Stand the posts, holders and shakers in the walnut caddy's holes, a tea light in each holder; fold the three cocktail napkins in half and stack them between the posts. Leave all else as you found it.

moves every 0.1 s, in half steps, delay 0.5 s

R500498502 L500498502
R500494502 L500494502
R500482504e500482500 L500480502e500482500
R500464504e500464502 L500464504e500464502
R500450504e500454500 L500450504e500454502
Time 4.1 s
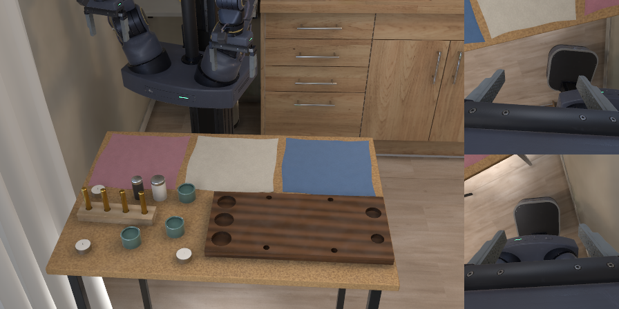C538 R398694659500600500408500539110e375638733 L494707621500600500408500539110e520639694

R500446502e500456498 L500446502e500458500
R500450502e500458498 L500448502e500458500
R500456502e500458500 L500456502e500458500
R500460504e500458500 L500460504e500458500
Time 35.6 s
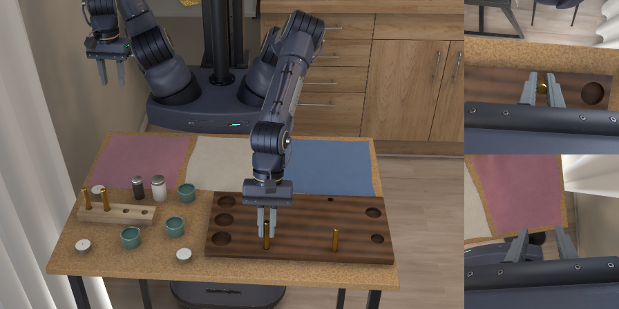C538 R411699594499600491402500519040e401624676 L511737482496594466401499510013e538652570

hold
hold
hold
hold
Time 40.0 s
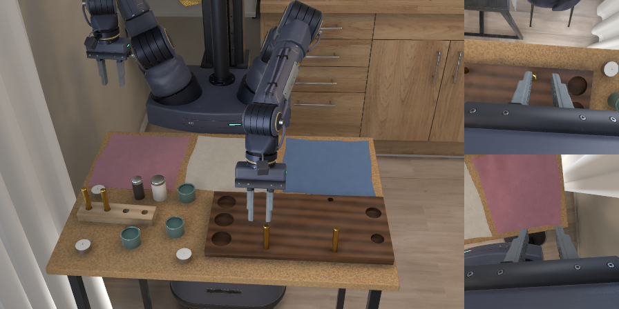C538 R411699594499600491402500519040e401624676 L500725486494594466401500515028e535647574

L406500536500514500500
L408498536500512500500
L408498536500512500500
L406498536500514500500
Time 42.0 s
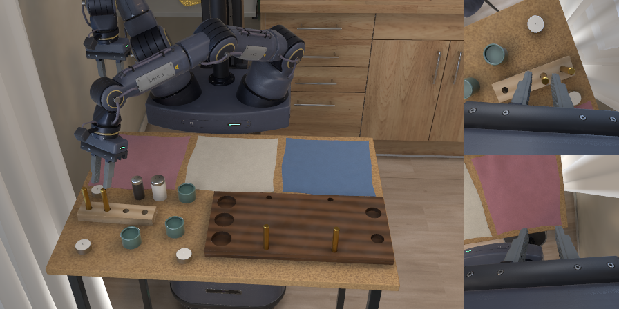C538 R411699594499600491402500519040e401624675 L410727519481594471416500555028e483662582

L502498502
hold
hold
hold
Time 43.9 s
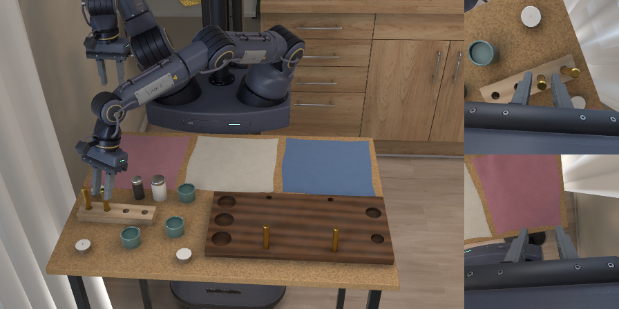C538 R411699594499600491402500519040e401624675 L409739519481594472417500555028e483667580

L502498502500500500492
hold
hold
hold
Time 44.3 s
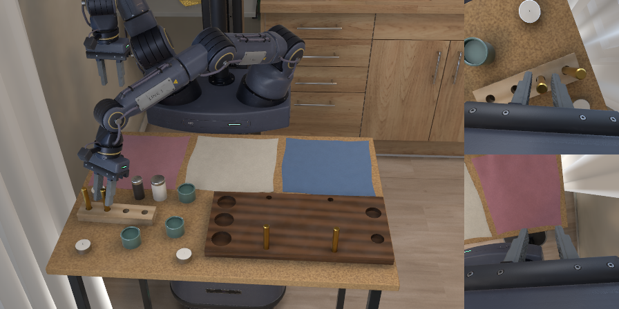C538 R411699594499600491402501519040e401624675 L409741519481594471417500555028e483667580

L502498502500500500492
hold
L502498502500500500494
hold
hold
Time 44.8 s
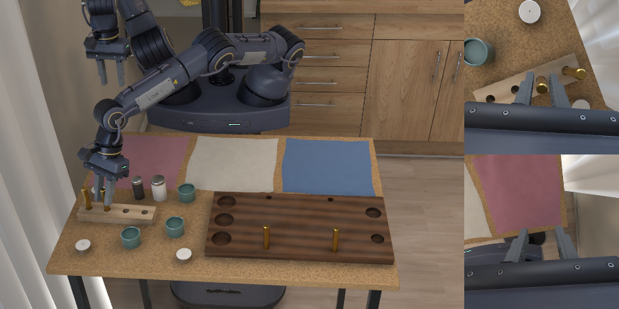C538 R411699594499600491402501519040e401624675 L409741519481594471417500555020e483667580

hold
L502498502500500500495
hold
hold
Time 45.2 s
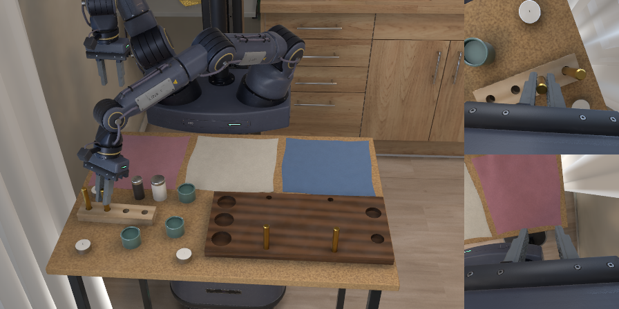C538 R411699594499600491402501519040e401624675 L409741519481594471417500555013e483667580

hold
L502488502
L502478502
L502466502
L504458502
L504450502
L508448502
L536458502500496500500
L568474502500490500500
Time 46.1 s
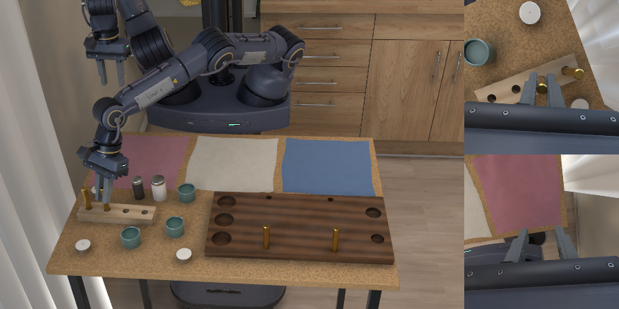C538 R411699594499600491402501519040e401624675 L409739519481594471417500555013e483666581

L594486502500488500500
L604494504500486500500
L608498504500486500500
L610498506500484500500
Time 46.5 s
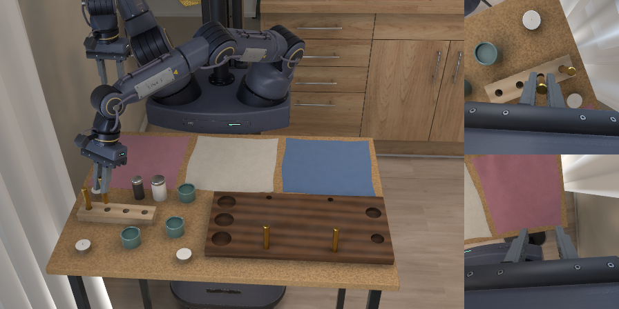C538 R410699594499600491402501519040e401624675 L412728519481594471416500554013e486660582

L610498504502484500500
L606498504502486500500
L606498504500486498500
L608498504500486500500
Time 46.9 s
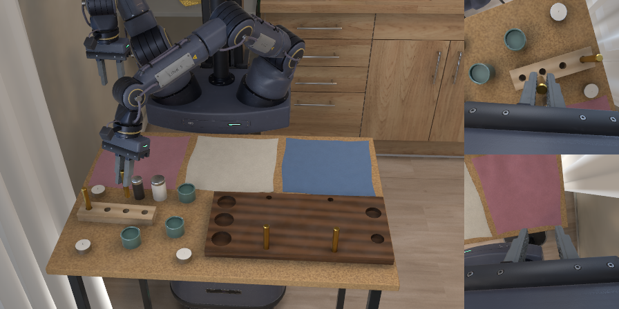C538 R411699594499600491402501519040e401624675 L430727519484594469412500547013e501646583

L608498504500486500500e564474514
L608498504500486500500
L606498504500486500500
L608498504500484500500
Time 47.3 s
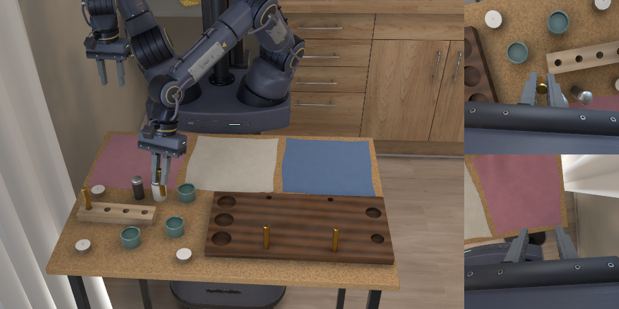C538 R411699594499600491402501519040e401624675 L453727520487594468407500537013e515636586

L604498504502486500500
L606498504502486498500
L606498504500486498500
L608498506500484500500
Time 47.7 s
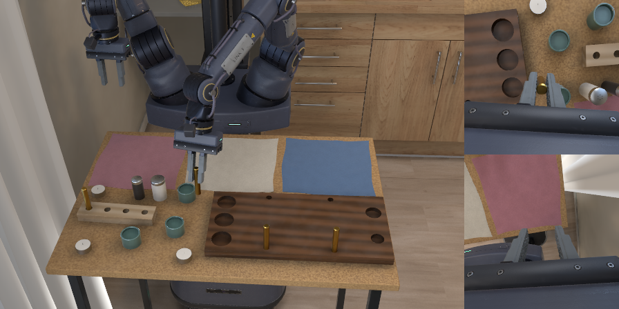C538 R411699594499600491402501519040e401624675 L475727520490594467404499527013e528631590

L606498506500484500500
L604498504500486500500
L606498504500486500500
L606500504500486500500
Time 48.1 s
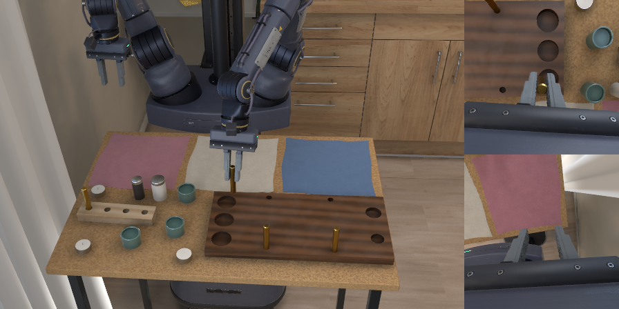C538 R411699594499600491402501519040e401624675 L498727521494594466401500517013e539627595

L606500504500486498500
L600498504500486498500
L596496504500486500500
L584498504500488500500
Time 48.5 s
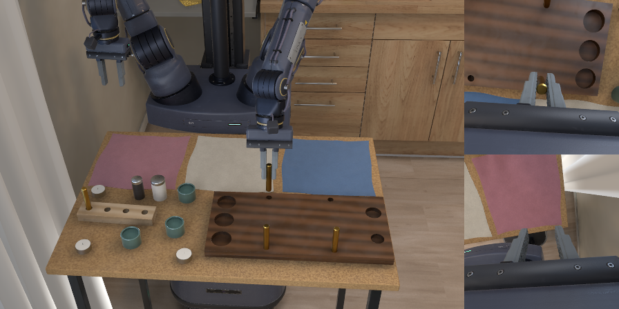C538 R411699594499600491402500519040e401624675 L524727521498594466400499504013e549626601

L566506504500492500500
L546512504500494500500
L524516502
L508516502
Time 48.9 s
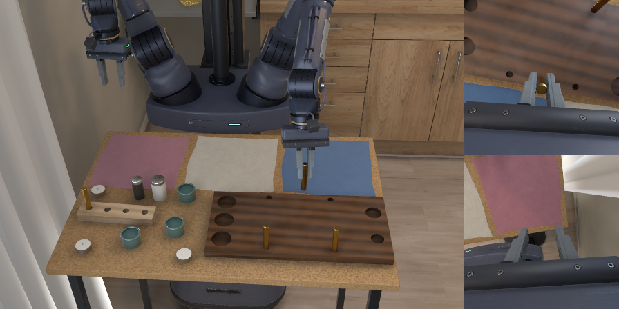C538 R411699594499600491402500519040e401624675 L543727522502594466400500495013e556626604

L500510502
hold
hold
hold
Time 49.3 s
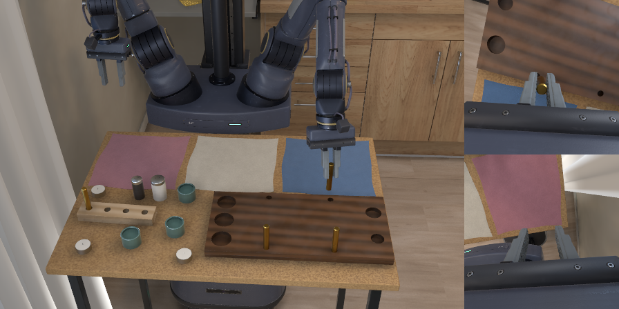C538 R411699594499600491402500519040e401624675 L556729522503594466401500489013e559627604

hold
L498498502
L496498502
hold
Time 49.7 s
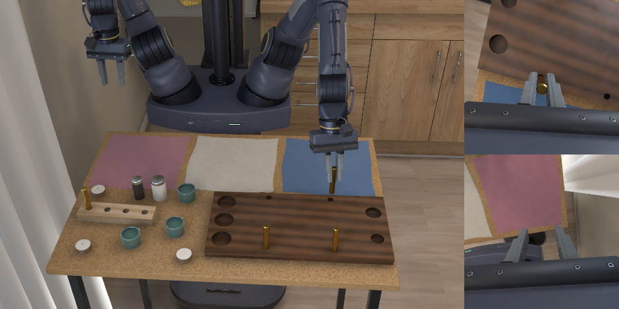C538 R411699594499600491402500519040e401624675 L556731522503594466401500489013e559627603

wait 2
L500502502
L500508502
L500516502
L502518502
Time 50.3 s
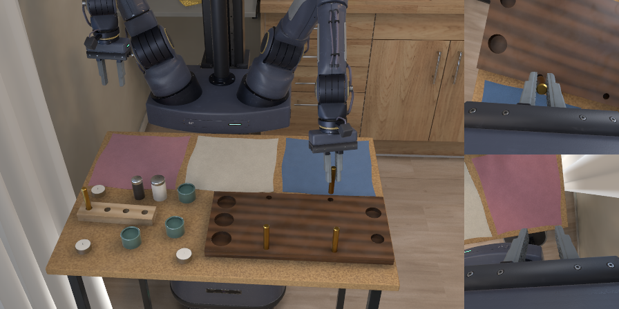C538 R411699594499600491402500519040e401624675 L556731522503594466401500489013e559627603

L502514502
L502510504
hold
L500500502
hold
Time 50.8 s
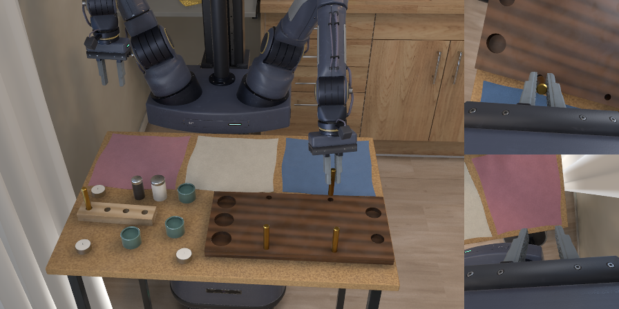C538 R411699594499600491402500519040e401624675 L556734522503594466401500489013e558628601

hold
hold
hold
hold
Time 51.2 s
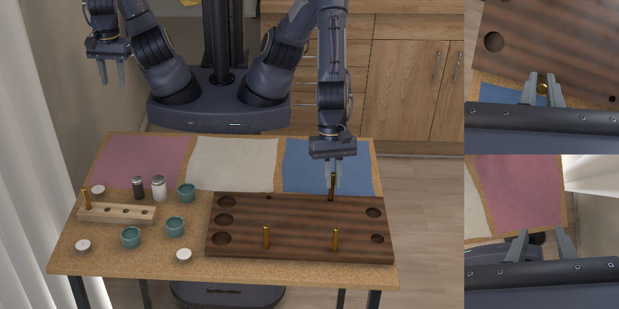C538 R411699594499600491402500519040e401624675 L556736522503594466401500489013e558629601

L500500502
L500502502
L500504502
L502504502
L502504502
L500504502
L500504502
L500506502
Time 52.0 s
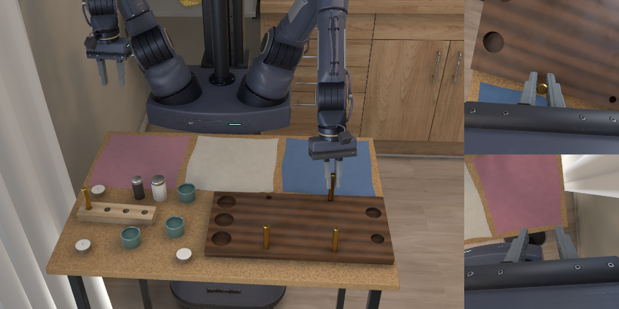C538 R411699594499600491402500519040e401624675 L556737522503594466401500489013e558629600

L500504502
L498504502
L498504502
L500504502
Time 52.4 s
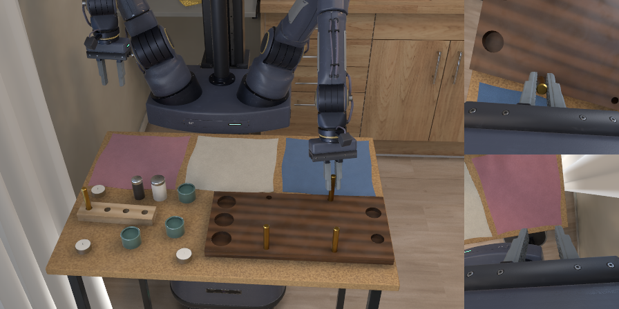C538 R411699594499600491402500519040e401624675 L556738522503594466401500489013e558630599

L500504502
L500504502
L500504502
L500498502
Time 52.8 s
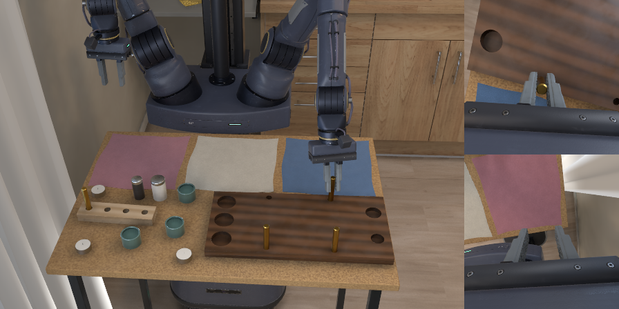C538 R411699594499600491402500519040e401624675 L556740522503594466401500489013e558630598

hold
hold
hold
hold
hold
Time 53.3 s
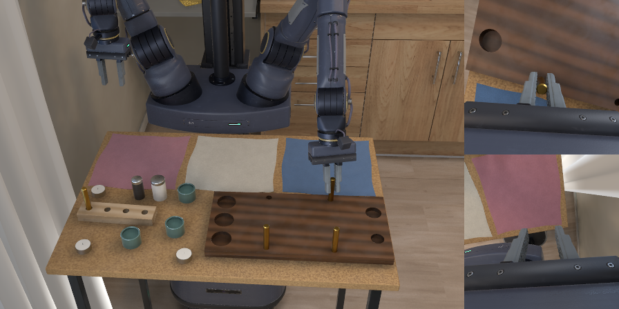C538 R411699594499600491402500519040e401624675 L556740522503594466401500489013e558630598

L500498502498500500515
hold
hold
hold
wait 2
